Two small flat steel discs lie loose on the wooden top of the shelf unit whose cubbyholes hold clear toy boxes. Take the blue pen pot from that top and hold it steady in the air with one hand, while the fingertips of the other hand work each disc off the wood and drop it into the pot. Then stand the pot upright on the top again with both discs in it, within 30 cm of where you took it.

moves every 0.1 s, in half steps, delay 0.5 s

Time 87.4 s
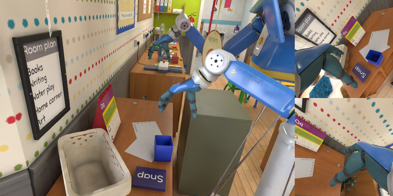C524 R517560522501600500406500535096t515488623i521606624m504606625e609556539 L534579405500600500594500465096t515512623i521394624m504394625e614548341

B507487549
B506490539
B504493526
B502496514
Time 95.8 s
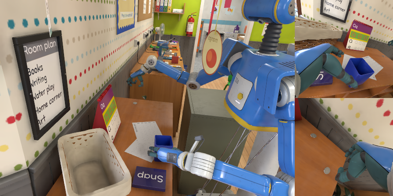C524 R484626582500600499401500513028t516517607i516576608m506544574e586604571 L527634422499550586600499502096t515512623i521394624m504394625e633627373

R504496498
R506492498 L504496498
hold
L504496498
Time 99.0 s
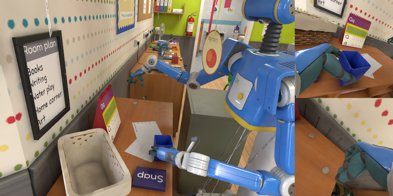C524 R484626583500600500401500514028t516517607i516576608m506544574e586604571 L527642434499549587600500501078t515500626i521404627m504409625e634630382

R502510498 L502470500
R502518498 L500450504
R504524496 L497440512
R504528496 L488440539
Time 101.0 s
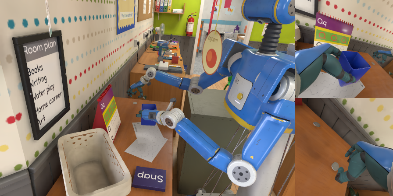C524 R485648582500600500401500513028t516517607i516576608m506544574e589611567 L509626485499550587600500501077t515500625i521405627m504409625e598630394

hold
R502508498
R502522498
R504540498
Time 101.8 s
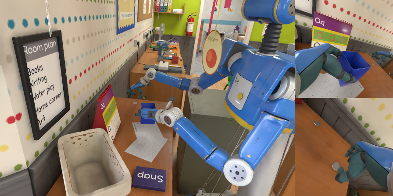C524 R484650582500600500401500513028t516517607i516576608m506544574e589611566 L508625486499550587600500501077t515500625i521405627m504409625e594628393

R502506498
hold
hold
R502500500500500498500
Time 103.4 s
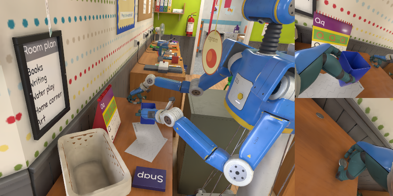C524 R484660582500600500401500513019t517523607i517570607m506544574e589613564 L508625486499550587600500501078t514500625i520406627m504409626e594628393

Ri501495500
Ri501495500
Rt500502500i500499500
Rt500505499i500498498m500500497
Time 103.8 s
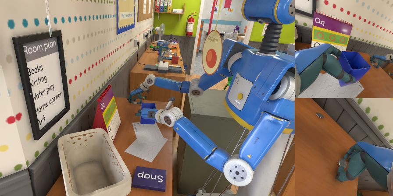C524 R484660582500600500401500513019t516520607i518564608m506544574e589613564 L508625486499550587600500501078t514500625i520406627m504409626e594628393

hold
Rm500500497
Rt500502499m500500497
hold
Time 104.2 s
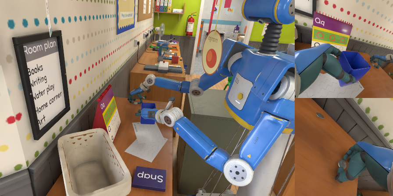C524 R484660582500600500401500514019t517518607i518560608m506544574e589613564 L508625486499550587600500501078t515500625i521405627m504409626e594628393

Rm500500497
R502496498
R502492498m500500497
R500484500
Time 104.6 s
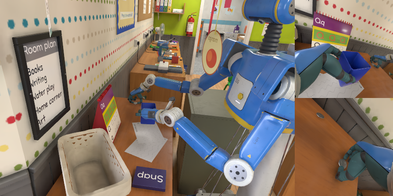C524 R485660582500600500401501513018t517521607i518563608m506544571e589613564 L508625486499550587600500501078t515500625i521405627m504409626e594628393

R502470498m500501497
R504454492
R509444475500494500500
R512438457500488500500
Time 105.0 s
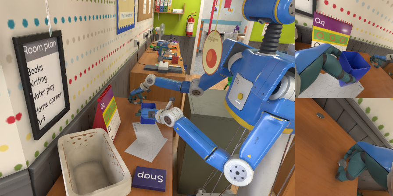C524 R485660581501600500401501513018t517521607i518563608m506544567e589613564 L508626486499550587600500501078t515500625i521405627m504409626e594628393

R518436433500482500500
R523436417500478500500 Lt502486501m500509500
R525438406500476500500
R525438406500476500500
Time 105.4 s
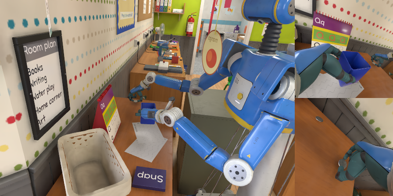C524 R485654581501600500401501513018t517521607i518563608m506545564e590612565 L508625487499550587600500501078t515500625i521405627m504409626e594628393

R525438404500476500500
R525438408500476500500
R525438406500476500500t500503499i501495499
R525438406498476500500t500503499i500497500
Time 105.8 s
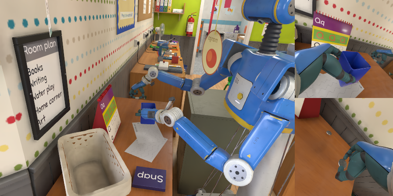C524 R488642568500600500400500501018t517521607i518563608m506545564e592613566 L508625486499550587600500501078t515500625i521405627m504410626e594628393

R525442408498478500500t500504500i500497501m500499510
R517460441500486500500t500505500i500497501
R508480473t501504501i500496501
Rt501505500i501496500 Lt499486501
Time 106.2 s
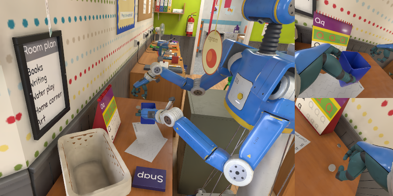C524 R493631549500600501401500484015t517522606i518559606m506545564e592613566 L508626486499550587600500501078t516500625i521405627m504410626e594628393

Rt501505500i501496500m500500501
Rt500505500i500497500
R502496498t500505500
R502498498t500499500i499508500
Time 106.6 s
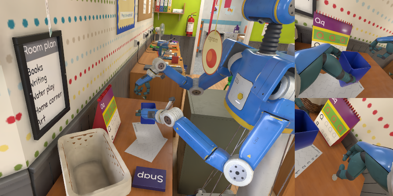C524 R497622535500600501404500472007t517528606i519556608m506543573e589612564 L508625486499550587600500501078t516500625i521405627m504410626e594628393

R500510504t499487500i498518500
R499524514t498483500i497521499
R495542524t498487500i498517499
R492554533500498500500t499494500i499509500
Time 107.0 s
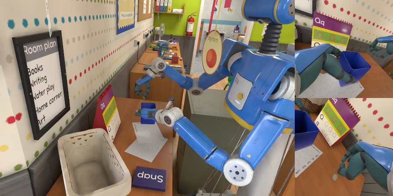C524 R497621535500600501404500472000t518533607i519551608m506544574e589612564 L508626486499550587600500501078t515500625i521405627m504410626e594628393

R490568541t500498500
R488572543500498500500
R488570541
R490558535
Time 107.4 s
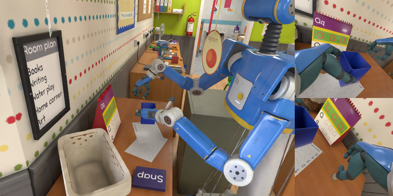C524 R496625537500600500404500472021t516521607i517570607m506544574e590613564 L508625486499550587600500501078t515500625i521405627m504410626e594628393

R494544526
R497528516
R500514508500498502500
R502504502
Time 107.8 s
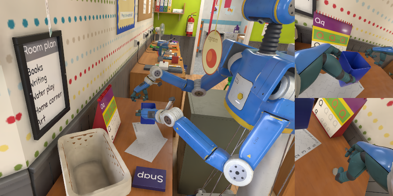C524 R494639545500600500404501471027t516518607i516576608m506544574e594614565 L508625486499550587600500501078t515500625i521405627m504410626e594628393

R502500500500500500500
hold
hold
hold
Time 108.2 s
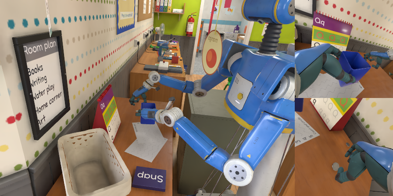C524 R492647550500600500404500471027t516518607i516576608m506544574e595615564 L508626486499550587600500501078t515500625i521405627m504410626e594628393

R502506498
R502520498
R502540500
R500548500
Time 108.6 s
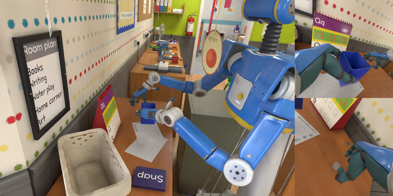C524 R492648551500600500404500471027t516518607i516576608m506544574e595615564 L508625486499550587600500501078t515500625i521405627m504410626e594628393

R502542500
R502526498
R502512498
R502506498
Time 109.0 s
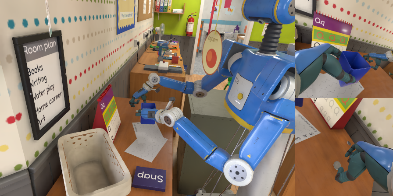C524 R492651550500600500404500470027t516518607i516576608m506544574e595615564 L508625486499550587600500501078t515500625i521405627m504410626e594628393

hold
R502500498
hold
hold
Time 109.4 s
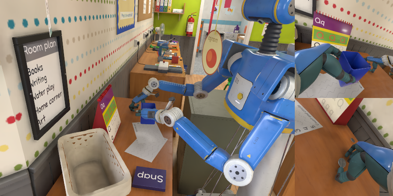C524 R492659551500600500404500471027t516518607i516576608m506544574e596617562 L508626486499550587600500501078t515500625i521405627m504410626e594628393

Rt501505500i501495500
hold
Ri500495500
Rt500502500i500495501
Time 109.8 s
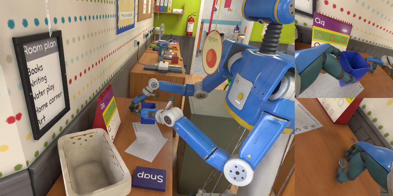C524 R492660551500600500404500471027t516518607i516576607m506544574e596617562 L508625486499550587600500501078t515500625i521405627m504410626e594628393

hold
Ri501495500
Rt500496500i501495500
Ri501495500
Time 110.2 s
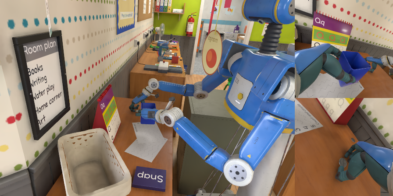C524 R492660551500600500404500471022t517521606i517572607m506544574e596617562 L508626486499550587600500501078t515500625i521405627m504410626e594628393

Ri500496500
Ri500496500
Ri500496500
Ri500500501
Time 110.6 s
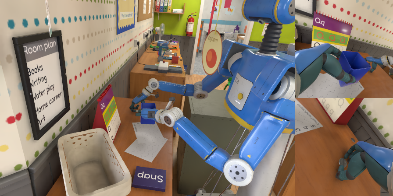C524 R492660551500600500404500471017t517523607i518567607m506544574e596617562 L508625486499550587600500501078t515500625i521405627m504410626e594628393

Rt500503499i500499499m500500499
Rt500505499i500498499m500500497
hold
Rm500500497
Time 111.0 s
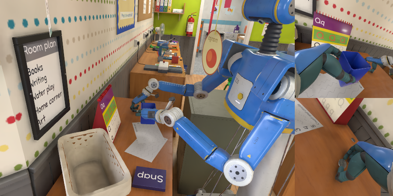C524 R492660550500600500404500471019t517519606i518562607m506544574e596617562 L508625486499550587600500501078t515500625i521405627m504410626e594628393

Rt500502499m500500497
Rm500500497
hold
R502496498t499502499m500500497
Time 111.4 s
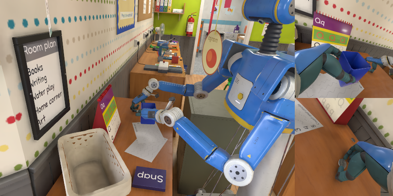C524 R492660551500600500404500471018t517521607i518563608m506544572e596617562 L508625486499550587600500501078t515500625i521405627m504410626e594628393

R502490498
R500484498
R500470498i501495498m500501498
R504456494
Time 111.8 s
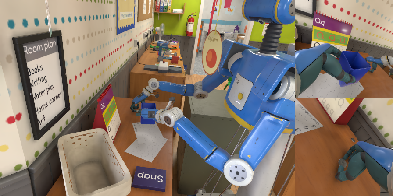C524 R492660551500600500404500471017t517521607i518563608m506544569e596617562 L508625486499550587600500501078t515500625i521405627m504410626e594628393

R507440484500496502500
R508430471500492502500t500500499i501497498
R511420455500488500500t500501500i500498500m500499502
R517414443500486500500t501502500
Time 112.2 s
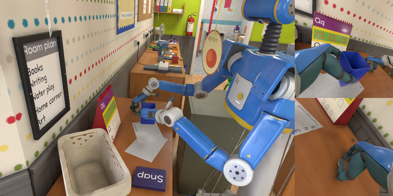C524 R492658551500600500404500471017t517522607i518563608m506544566e596617562 L508626486499550587600500501078t515500625i521405627m504410626e594628393

R517426445500488500500t501505501i500497502m500499509
R512460467t501505500i500497501
Rt500505500i500496501
Rt501505500i501495500
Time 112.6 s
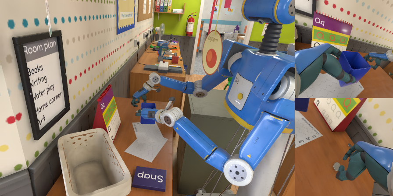C524 R493647547499600500405499467015t516522606i519559606m506545565e596615564 L508625486499550587600500501078t515500625i521405627m504410626e594628393

R502496500t501505500i501495500
R502496498t500505500
Rt500505500
R502500500t499495500i498515500
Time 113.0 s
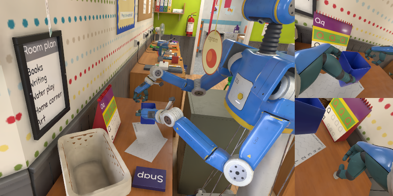C524 R495636539499600500408500461007t517528606i519556608m506543573e593614565 L508625486499550587600500501078t515500625i521405627m504410626e594628393

R500508508500502500500t498484500i497523500
R497520518500506500500t498484500i497519499
R494530526500508500500i498512499
R494536532500510500500
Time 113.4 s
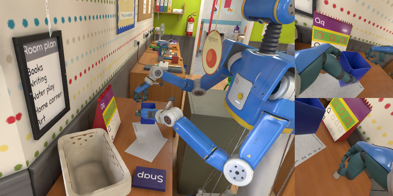C524 R495636539500600500408500461000t518534607i520551608m506543574e593614565 L508626486499550587600500501078t515500625i521405627m504410626e594628393

R494536532500508500500
R496532528500508500500
R497522520502506500500
R499514512502504500500
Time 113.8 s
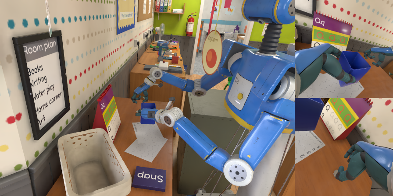C524 R494639541500600500407500464023t516520607i517572608m506543574e594614565 L508625486499550587600500501078t515500625i521405627m504410626e594628393

R498506506
hold
hold
hold
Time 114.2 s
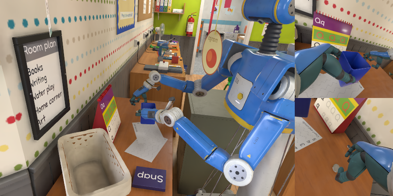C524 R493646548500600500405500469027t516518607i516576608m506543574e595615565 L508625486499550587600500501078t515500625i521405627m504410626e594628393

R502508498500502502500
R502522498
R504540498
R504548500
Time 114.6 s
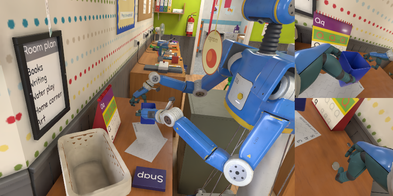C524 R492648549500600500405500470027t516518607i516576608m506543574e595615565 L508625486499550587600500501078t515500625i521405627m504410626e594628393

R504542500
R502526500
R502512498
R502506498
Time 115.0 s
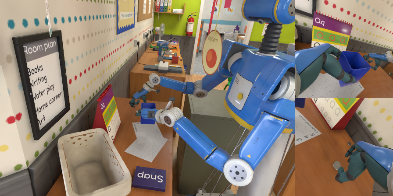C524 R492651549500600500404500471027t516518607i516576607m506543574e596616564 L508625486499550587600500501078t515500625i521405627m504410626e594628393

hold
R502500498
hold
Rt500499500
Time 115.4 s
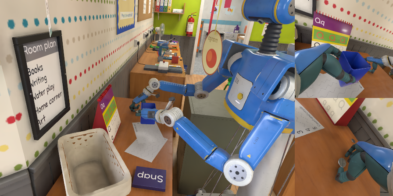C524 R493659549500600500404500471027t516518607i516576607m506543574e597617562 L508626486499550587600500501078t515500625i521405627m504410626e594628393

hold
Rt501505500i500495501
hold
hold
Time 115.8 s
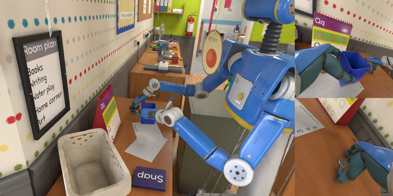C524 R492660549499600500404499471027t516518607i516576607m506543574e597617562 L508625486499550587600500501078t515500625i521405627m504410626e594628393

Ri501495500
Ri501495500
Rt500498500i501495500
Rt500496500i501495500
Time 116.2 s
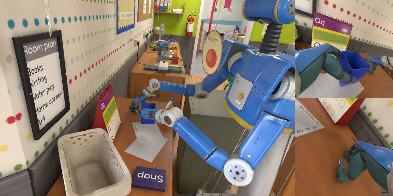C524 R492660549499600500404499471024t516520607i516574608m506543574e597617562 L508625486499550587600500501078t515500625i521405627m504410626e594628393

Ri500495500
Ri500495500
Ri500496500 Lt501486502i501504501
Ri500500501
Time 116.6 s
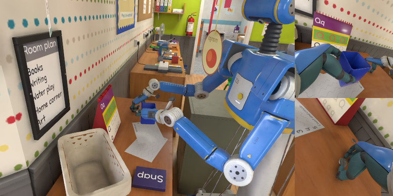C524 R492660549499600500404499471018t517523606i517568607m506543574e597618562 L508625486499550587600500501078t515500625i521405627m504410626e594628393

Rt500502500i500499500m500500499
Rt500504499i500498499m500500497
hold
Rt500504499i500496499m500500497
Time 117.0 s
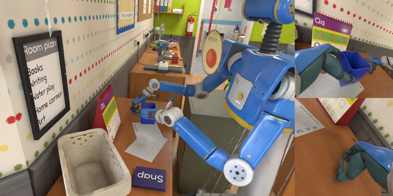C524 R492660549499600500404499471018t516520606i518563607m506543574e597618562 L508625486499550587600500501078t515500625i521405627m504410626e594628393

Rm500500497
Rm500500497
Rt500502499i501495498m500500497
hold
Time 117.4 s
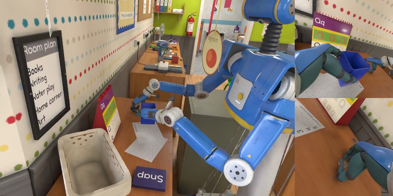C524 R493660549499600500404499471018t516521606i518563608m506543572e597618562 L508625486499550587600500501079t515501626i522403627m504409626e594628393

R500496498m500500497
R502490500
R502482500
R502468498
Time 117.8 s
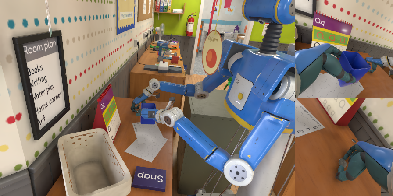C524 R493660549499600500404499471017t517522607i518564608m506543568e597618562 L508625486499550587600500501079t515501626i522403627m504409626e594628393

R502452492
R507436480500496500500
R510424467500492500500t500503499i500496499m500501499
R515410449500486500500t500503499i500498500 Lt501486501i499506501
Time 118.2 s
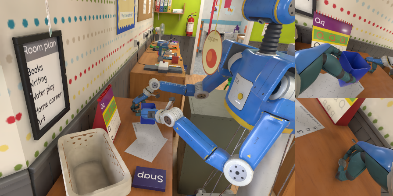C524 R493659549500600500404500471017t517522607i518563608m506543565e597617562 L508626486499550587600500501079t515501626i522403627m504409626e594628393

R515420447500486500500t501505501i500497502m500500510
R510454467t501504501i500497502
Rt500504501i500496501
Rt500505500i501495500
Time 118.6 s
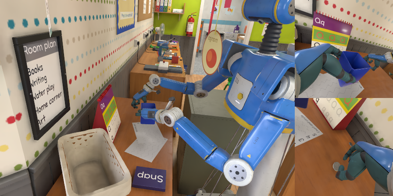C524 R493650547499600500405500469013t517523606i519559606m507544565e596616564 L508625486499550587600500501079t515501626i522403627m504409626e594628393

Rt500505500
R502496498t500505500
Rt500505500
R502500500t500493500i498516500
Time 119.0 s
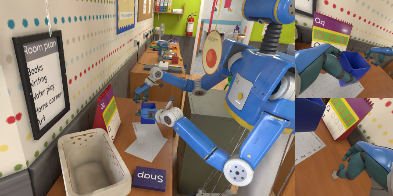C524 R495638539499600500407500463006t518529607i519556608m507543573e594614566 L508625486499550587600500501078t516500625i521405627m504409626e594628393

R502508506t499484500i497521499
R501516516t498484500i497521499
R501524522t499489501
R499530526t498496499
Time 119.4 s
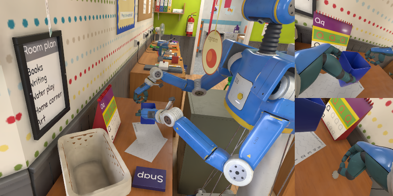C524 R495638540500600500407500463000t517534607i520551608m507544574e594614566 L508626486499550587600500501078t516500625i521405627m504409626e594628393

R501532526
R499526522t500500499
R501518516 Lt499486501
R501508510500498500500
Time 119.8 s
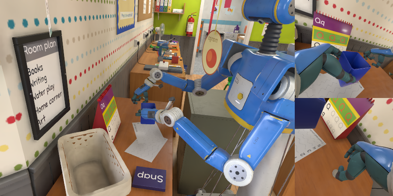C524 R495640542500600500407500463023t516520607i517573607m507544575e595614566 L508625486499550587600500501078t516500625i521405627m504409626e594628393

R502504504
hold
R502498498
hold
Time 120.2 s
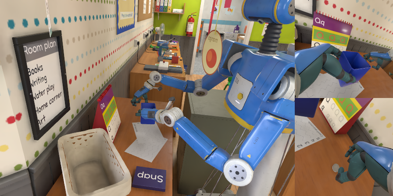C524 R495647547500600500407500463027t515518606i516576607m507544575e596614566 L508625486499550587600500501078t516500625i521405627m504409626e594628393

hold
R504508498
R504522498
R504540498
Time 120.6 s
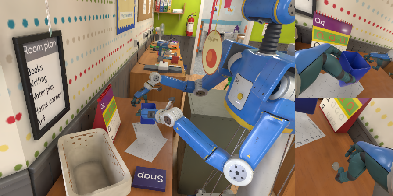C524 R494648548500600500408500462027t516518606i516576607m507544575e597614566 L508625486499550587600500501078t515500625i521405627m504409626e594628393

R502548500500502500500
R502542500
R502526498
R502512498
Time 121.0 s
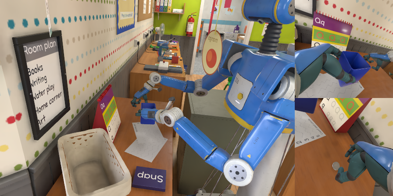C524 R495649548500600500408500462027t516518606i516576607m507544575e597614566 L508625486499550587600500501078t515500625i521405627m504409626e594628393

R502506498
hold
hold
Rt501499500
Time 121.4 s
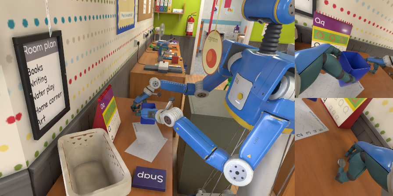C524 R495658548500600500407500463027t516518606i516576607m507544575e598616564 L508626486499550587600500501078t515500625i521405627m504409626e594628393

Ri500501501
hold
Rt501505500i501496501
hold
